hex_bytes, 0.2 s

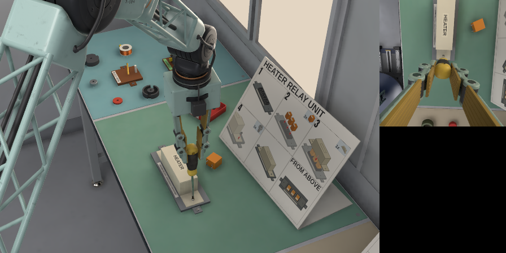R 3 1001 1026, 0 100 0, 95 0 30, 31. Base. Camera 1206, 0 67 75, 100 0 0

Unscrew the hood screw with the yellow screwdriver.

7F67FF806801806409FF5800800800
